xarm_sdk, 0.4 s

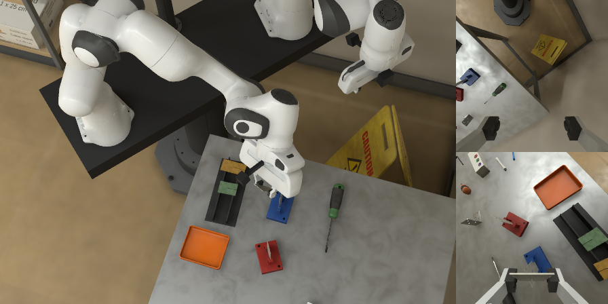R 614 -114 166, 33 -42 -84, -94 -17 -29, 36. L 566 245 321, 0 0 -100, 0 100 0, 80. Camera 1180 -481 1869, -38 18 -91, 53 84 -5
right.set_servo_cartesian([613.6, -114.0, 165.9, -161.2, -27.0, -88.6])
right.set_gripper_position(378)
left.set_servo_cartesian([565.8, 244.7, 321.3, 180.0, 0.0, 180.0])
left.set_gripper_position(850)

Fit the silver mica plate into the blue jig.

right.set_servo_cartesian([625.2, -91.4, 164.5, -164.0, -41.6, -76.9])
right.set_gripper_position(271)
left.set_servo_cartesian([565.6, 245.0, 321.3, 180.0, 0.0, 180.0])
